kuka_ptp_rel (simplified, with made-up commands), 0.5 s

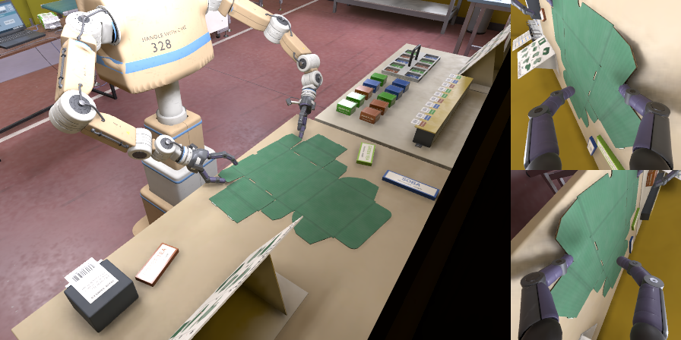R joints 62 45 -116 96 13 -10 67, 449 -141 54, 54 64 -54, 34 42 84, 67, tips 0 -44 146, 0 40 147. L joints 56 39 -82 52 -31 37 37, 510 221 52, 30 -78 -55, -19 51 -84, 68, tips 0 44 146, 0 -41 147. Torso joints 608. Base. Camera 1100 -811 831, -48 60 -64, 79 62 -1

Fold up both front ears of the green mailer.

R: PTP_REL {A1 4.91, A2 0.42, A3 1.96, A4 7.06, A5 -5.46, A6 -5.88, A7 2.86}
R: GRIP(61.2)
R: SET_thumb({thumb_x 0.0, thumb_y 2.4, thumb_z 0.9})
L: PTP_REL {A1 0.99, A2 4.87, A3 4.54, A4 14.38, A5 -2.69, A6 -8.88, A7 4.87}
L: GRIP(61.9)
L: SET_thumb({thumb_x 0.0, thumb_y -1.6, thumb_z -0.1})
